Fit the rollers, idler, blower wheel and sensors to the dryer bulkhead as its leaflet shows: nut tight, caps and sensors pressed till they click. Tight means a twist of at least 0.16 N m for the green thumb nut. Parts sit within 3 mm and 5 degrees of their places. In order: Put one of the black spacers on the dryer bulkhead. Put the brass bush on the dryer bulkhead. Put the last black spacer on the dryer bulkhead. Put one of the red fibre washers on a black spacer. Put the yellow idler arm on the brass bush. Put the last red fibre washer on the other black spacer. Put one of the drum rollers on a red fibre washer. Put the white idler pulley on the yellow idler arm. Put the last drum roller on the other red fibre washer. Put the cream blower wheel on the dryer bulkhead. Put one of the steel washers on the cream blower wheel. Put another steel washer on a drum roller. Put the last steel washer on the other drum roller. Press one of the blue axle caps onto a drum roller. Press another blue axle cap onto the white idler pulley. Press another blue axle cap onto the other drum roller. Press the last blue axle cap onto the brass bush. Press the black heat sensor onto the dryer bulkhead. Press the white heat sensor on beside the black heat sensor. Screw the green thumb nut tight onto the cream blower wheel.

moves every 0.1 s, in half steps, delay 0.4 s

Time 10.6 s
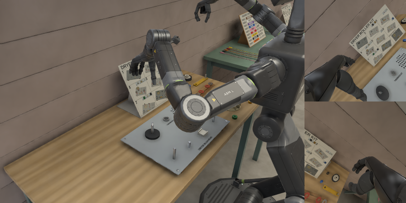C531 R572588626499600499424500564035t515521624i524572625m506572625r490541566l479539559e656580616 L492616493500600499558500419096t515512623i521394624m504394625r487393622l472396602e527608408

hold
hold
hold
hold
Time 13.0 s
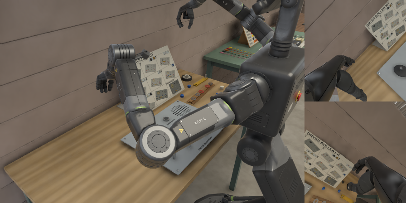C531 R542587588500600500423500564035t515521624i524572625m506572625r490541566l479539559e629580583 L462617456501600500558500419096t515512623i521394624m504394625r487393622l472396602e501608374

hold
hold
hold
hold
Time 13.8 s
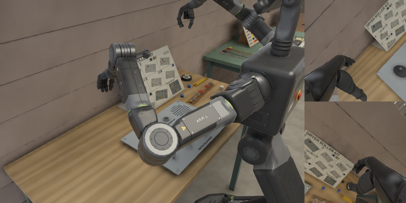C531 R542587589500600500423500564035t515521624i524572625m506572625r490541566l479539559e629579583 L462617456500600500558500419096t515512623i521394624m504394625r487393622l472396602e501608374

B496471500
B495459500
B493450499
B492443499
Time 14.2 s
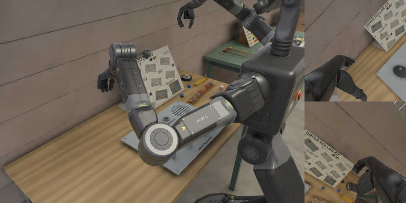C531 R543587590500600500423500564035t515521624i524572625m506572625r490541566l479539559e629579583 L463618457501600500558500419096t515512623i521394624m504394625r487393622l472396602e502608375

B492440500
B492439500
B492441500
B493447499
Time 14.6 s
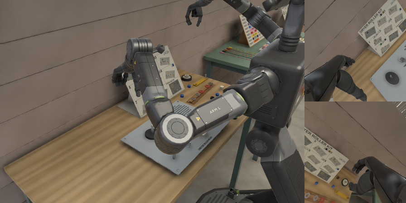C531 R558588603500600500423500564035t515521624i524572625m506572625r490541566l479539559e642580594 L478617471500600500558500419096t515512623i521394624m504394625r487393622l472396602e513608386

B495454499
B495463500
B497475500
B498488500
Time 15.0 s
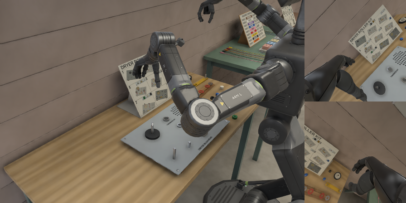C531 R577587621500600500423500564035t515521624i524572625m506572625r490541566l479539559e660579612 L497617488500600500558500419096t515512623i521394624m504394625r487393622l472396602e533608403

hold
hold
hold
hold
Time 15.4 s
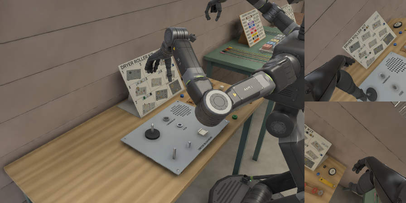C531 R587588631500600500423500564035t515521624i524572625m506572625r490541566l479539559e672579623 L507617498500600500558500419096t515512623i521394624m504394625r487393622l472396602e545608414

hold
hold
hold
hold
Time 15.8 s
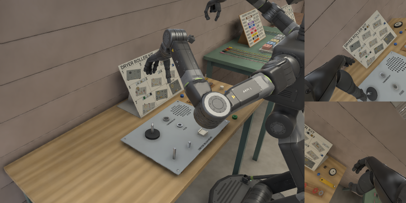C531 R586587629500600500423500564035t515521624i524572625m506572625r490541566l479539559e673579623 L506618497501600500558500419096t515512623i521394624m504394625r487393622l472396602e545608415

hold
B500503500
B501511500
B502521500
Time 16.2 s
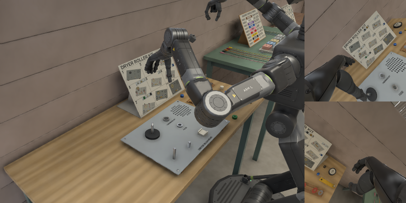C531 R587587630500600500423500564035t515521624i524572625m506572625r490541566l479539559e673580623 L507617498500600500558500419096t515512623i521394624m504394625r487393622l472396602e545608415

B503531500
B504540500
B505547500
B506553500
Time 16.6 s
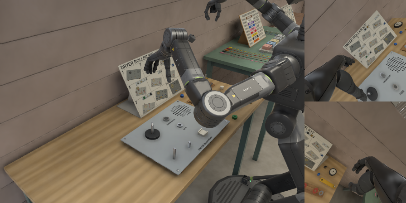C531 R586588629500600500423500564035t515521624i524572625m506572625r490541566l479539559e672579622 L506617496500600500558500419096t515512623i521394624m504394625r487393622l472396602e544608413

B506557500
B506560500
L501498499 B505560501
B506560501
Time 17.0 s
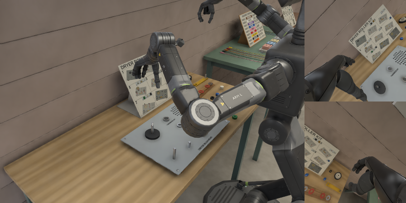C531 R572587615500600500423500564035t515521624i524572625m506572625r490541566l479539559e660579611 L492617483500600500558500419096t515512623i521394624m504394625r487393622l472396602e532608402

B506556500
B505550500
B504545500
B504538500
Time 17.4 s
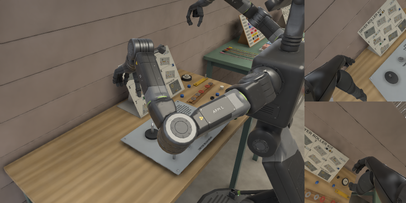C531 R554587598500600500423500564035t515521624i524572625m506572625r490541566l479539559e642580593 L474617465500600500558500419096t515512623i521394624m504394625r487393622l472396602e514608385

B503529500
B502519500
hold
hold
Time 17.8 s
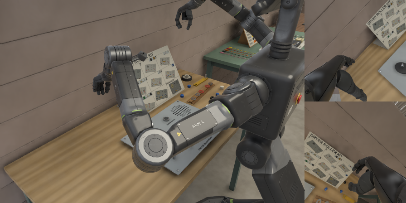C531 R538587582500600500423500564035t515521624i524572625m506572625r490541566l479539559e626580578 L458617450501600500558500419096t515512623i521394624m504394625r487393622l472396602e498608369

hold
hold
hold
hold
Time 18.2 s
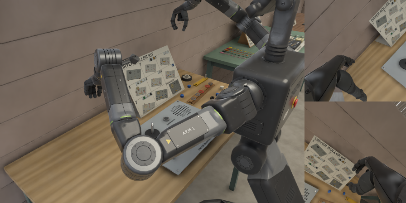C531 R533587578500600500423500564035t515521624i524572625m506572625r490541566l479539559e620580571 L453617445501600500558500419096t515512623i521394624m504394625r487393622l472396602e492608363

hold
hold
hold
hold
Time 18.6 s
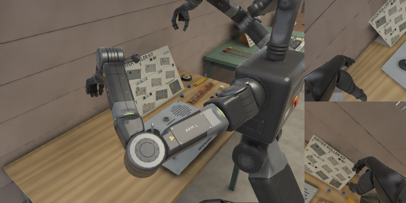C531 R534587579500600500423500564035t515521624i524572625m506572625r490541566l479539559e620579572 L454617446500600500558500419096t515512623i521394624m504394625r487393622l472396602e492608363

R503498500499500501500
R499500493496500504500
R492504486490500507500
R485508476481500509500
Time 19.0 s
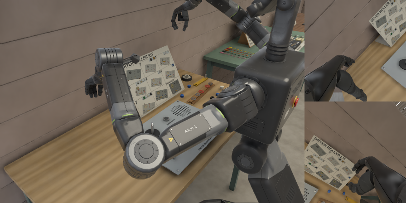C531 R534587578500600500423500564035t515521624i524572625m506572625r490541566l479539559e620579572 L454617446500600500558500419096t515512623i521394624m504394625r487393622l472396602e492608363

R480510467473502515500e500512503
R474512458465504519500e503510503
R473510448457504521500e507516504
R469506438446506524500e504522504
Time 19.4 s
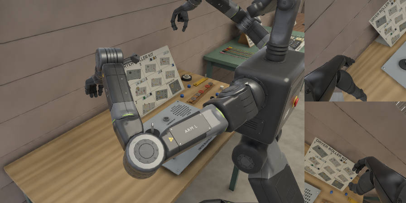C531 R532588576497600496423501564035t515521624i524572625m506572625r490541566l479539559e620580572 L454617446500600500558500419096t515512623i521394624m504394625r487393622l472396602e492608363

R468500431436508525500e505530506
R468492425427510525500e505534506
R470478424417514523500e504530504
R474468426406516520500e507536504 Le500502500
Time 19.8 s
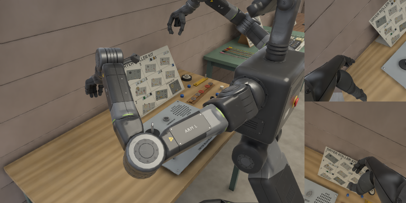C531 R526590567485595472424507565035t515521624i524572625m506572625r490541566l479539559e620583572 L454617446500600500558500419096t515512623i521394624m504394625r487393622l472396602e492608363

R478454430396518515500e507538504
R485438440386518511500e510538505
R489432456375520505500e511544503
R494422479367518496500e513548502
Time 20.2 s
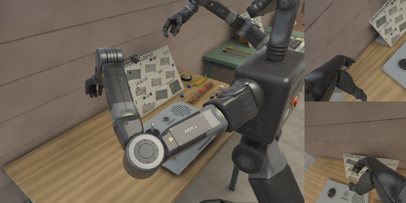C531 R519587551468566432427528562035t515521624i524572625m506572625r490541566l479539559e621588573 L454617446500600500558500419096t515512623i521394624m504394625r487393622l472396602e492608363

R497416503359516490500e516542502
R499424531352514483500
R498436554346510477500
R498452574340504473500
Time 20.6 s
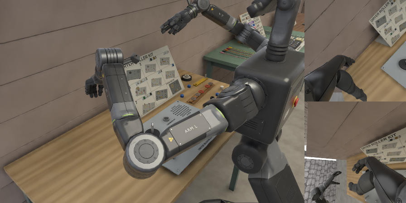C531 R515576540457510410430559540035t515521624i524572625m506572625r490541566l479539559e623596574 L454617446500600500558500419096t515512623i521394624m504394625r487393622l472396602e492608363

R494480590334496470500
R491508604330490465500
R488538610328486464500
R490568609327484465500
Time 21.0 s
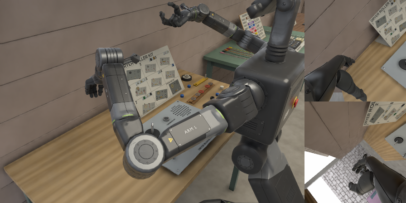C531 R513556547443433452441574467035t515521624i524572625m506572625r490541566l479539559e625604574 L454617446500600500558500419096t515512623i521394624m504394625r487393622l472396602e492609363

R491598599326482467500
R493618583328482469500
R497636566328482469500
R504650551330486471500
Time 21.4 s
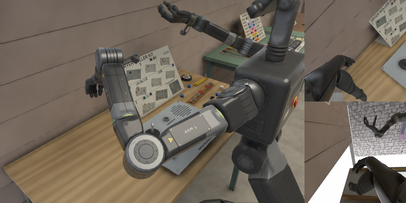C531 R510560570426440529457509410035t515521624i524572625m506572625r490541566l479539559e628614573 L454617446500600500558500419096t515512623i521394624m504394625r487393622l472396602e492608363

R521660546344500469500
R547658552378516464500
R570650557412528456500e551530482
R588636555438530454500e551524482
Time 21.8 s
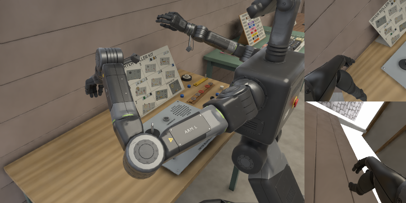C531 R508586586414512550459426447035t515521624i524572625m506572625r490541566l479539559e631624571 L454617446500600500558500419096t515512623i521394624m504394625r487393622l472396602e492608363

R596626541448528453500e551520482
R600618527453524453500e549514484
R597602510457520455500e543508487
R598592501462516456500e541504488
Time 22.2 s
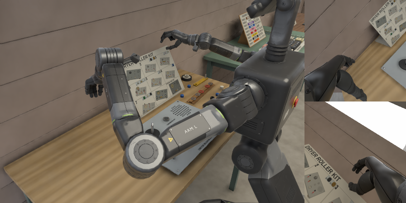C531 R515615594425559530441420510035t515521624i524572625m506572625r490541566l479539559e639631568 L454617446500600500558500419096t515512623i521394624m504394625r487393622l472396602e492608363

R595578496467514459500e537500490
R591564494474510461500e534498490
R586548495483508464500e530496491
R582536500490504466500e527494494
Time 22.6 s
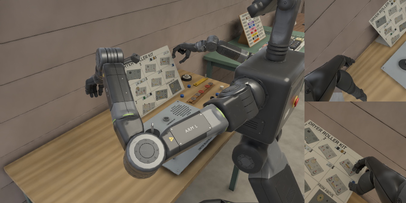C531 R537642600455588514424454546035t515521624i524572625m506572625r490541566l479539559e649634564 L454617446500600500558500419096t515512623i521394624m504394625r487393622l472396602e492608363

R574526502495502469500e524492496
R564518503498500472500e520492498
R552512503501500477500e514494498
R541508503499500482500e511496498
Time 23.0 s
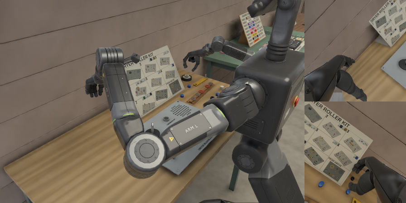C531 R556654598479598501420482557035t515521624i524572625m506572625r490541566l479539559e656634562 L454617446500600500558500419096t515512623i521394624m504394625r487393622l472396602e492608363

R525504501500500489500e507496499
R514502500e504498499
hold
hold
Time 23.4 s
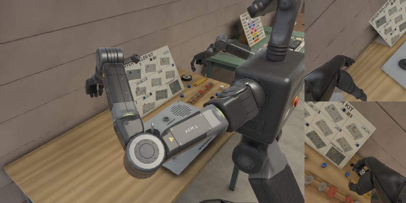C531 R568658599496600500418497557035t515521624i524572625m506572625r490541566l479539559e661633561 L454617446500600500558500419096t515512623i521394624m504394625r487393622l472396602e492608363

hold
hold
hold
R497498500
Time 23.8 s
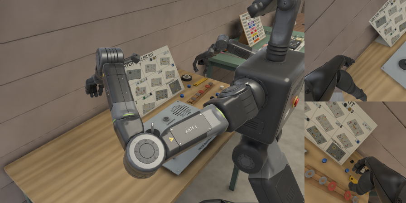C531 R571659599500600500418500557035t515521624i524572625m506572625r490541566l479539559e662632561 L454617446500600500558500419096t515512623i521394624m504394625r487393622l472396602e492608363

hold
R497500500
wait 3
R490504507
R480512516
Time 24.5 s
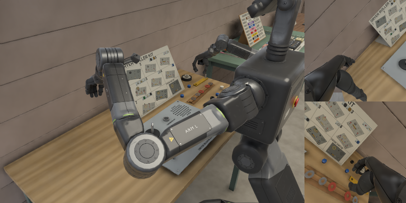C531 R570659599500600500418500557035t515521624i524572625m506572625r490541566l479539559e662633561 L454617446500600500558500419096t515512623i521394624m504394625r487393622l472396602e492608363

R461526534499498499500
R446534548
R432544556
R427546560
R426550561
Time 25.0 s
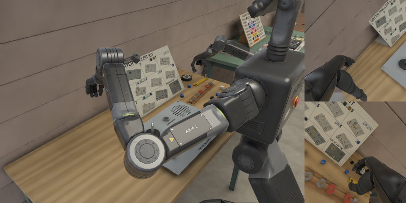C531 R568660601500600500418500557035t515521624i524572625m506572625r490541566l479539559e659634561 L454617446500600500558500419096t515512623i521394624m504394625r487393622l472396602e492608363

R429550562
R439548552 L501498499
R452544542
R468536527
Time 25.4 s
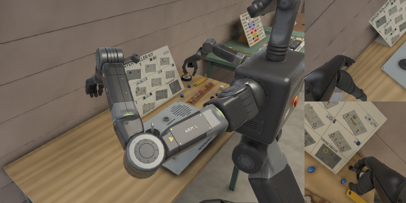C531 R555669612501600499418501557035t515521624i524572625m506572625r490541566l479539559e644639563 L454617446500600500558500419096t515512623i521394624m504394625r487393622l472396602e492608363

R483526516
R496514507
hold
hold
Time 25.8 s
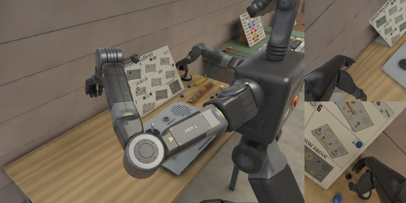C531 R543679622501600499418501557035t515521624i524572625m506572625r490541566l479539559e626640563 L454617446500600500558500419096t515512623i521394624m504394625r487393622l472396602e492608363

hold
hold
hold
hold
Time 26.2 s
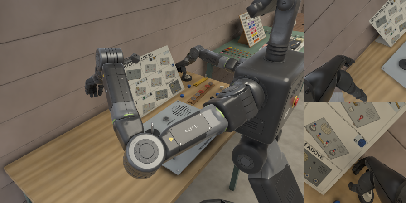C531 R542682623501600500418501557035t515521624i524572625m506572625r490541566l479539559e623640563 L454617446500600500558500419096t515512623i521394624m504394625r487393622l472396602e492608363

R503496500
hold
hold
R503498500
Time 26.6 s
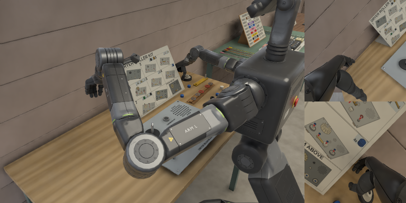C531 R542681623500600500418500557035t515521624i524572625m506572625r490541566l479539559e623640563 L454617446500600500558500419096t515512623i521394624m504394625r487393622l472396602e492608363

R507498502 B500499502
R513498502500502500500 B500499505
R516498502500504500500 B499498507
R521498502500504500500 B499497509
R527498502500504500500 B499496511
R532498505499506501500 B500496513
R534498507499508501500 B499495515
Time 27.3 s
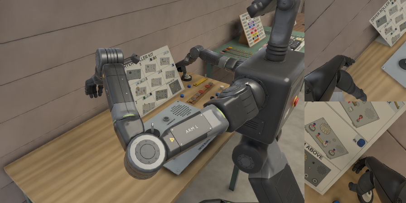C531 R542681623500600500418501557035t515521624i524572625m506572625r490541566l479539559e623640563 L454617445500600500559500419096t515512623i521394624m504394625r487393622l472396602e493608363

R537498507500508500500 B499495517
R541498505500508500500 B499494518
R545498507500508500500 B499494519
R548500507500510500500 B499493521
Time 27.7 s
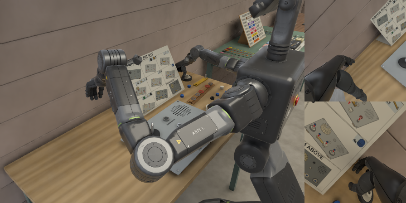C531 R542681623500600500418500557035t515521624i524572625m506572625r490541566l479539559e624641565 L456617441500600500562500421096t515512623i521394624m504394625r487393622l472396602e497608360

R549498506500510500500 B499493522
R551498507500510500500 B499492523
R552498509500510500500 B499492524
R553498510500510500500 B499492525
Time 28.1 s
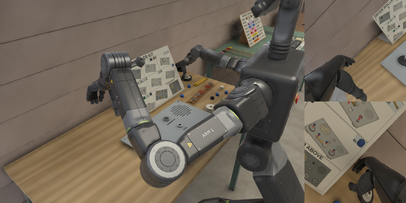C531 R542681623500600500418500557035t515521624i524572625m506572625r490541566l479539559e627641568 L458617435500600500566500425096t515512623i521394624m504394625r487393622l472396602e503608357

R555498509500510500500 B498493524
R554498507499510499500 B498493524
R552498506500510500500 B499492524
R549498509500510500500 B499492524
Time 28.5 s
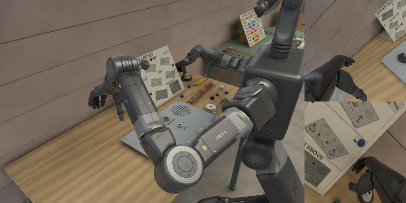C531 R541681623500600500418500557035t515521624i524572625m506572625r490541566l479539559e630641572 L462617427500600500571500430096t515512623i521394624m504394625r487393622l472396602e512608353

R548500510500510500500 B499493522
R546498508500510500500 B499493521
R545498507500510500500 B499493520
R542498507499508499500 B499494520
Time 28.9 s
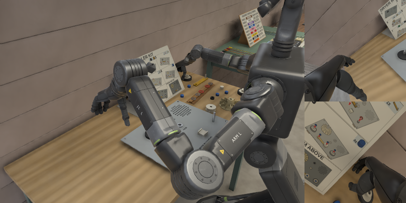C531 R541681623500600500417500556035t515521624i524572625m506572625r490541566l479539559e632640577 L466617419500600500576500435096t515512623i521394624m504394625r487393622l472396602e522608349

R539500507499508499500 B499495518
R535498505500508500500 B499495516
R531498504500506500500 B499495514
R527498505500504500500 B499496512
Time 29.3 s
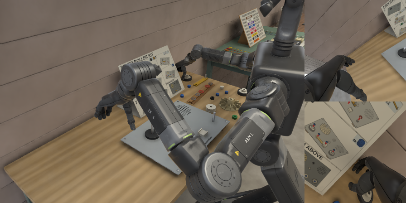C531 R542681623500600500418500557035t515521624i524572625m506572625r490541566l479539559e635638582 L470617414500600500579500439096t515512623i521394624m504394625r487393622l472396602e531608346

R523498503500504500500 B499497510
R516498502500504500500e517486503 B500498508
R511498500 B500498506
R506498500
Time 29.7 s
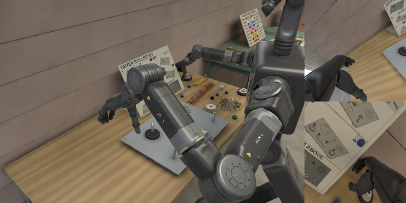C531 R542681623500600500418500557035t515521624i524572625m506572625r490541566l479539559e637636586 L474617409500600500582500443096t515512623i521394624m504394625r487393622l472396602e538608344

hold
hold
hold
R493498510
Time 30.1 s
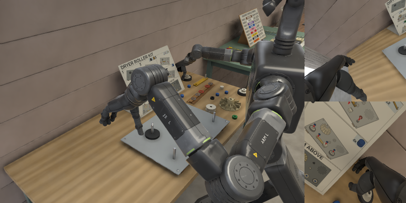C531 R542681623500600500418500557035t515521624i524572625m506572625r490541566l479539559e637633588 L476617406500600500584500446096t515512623i521394624m504394625r487393622l472396602e541608343

R487498521500496500500
R484500529500484500500
R482498531500470500500
R482498531500462500500
R482498531501460501500
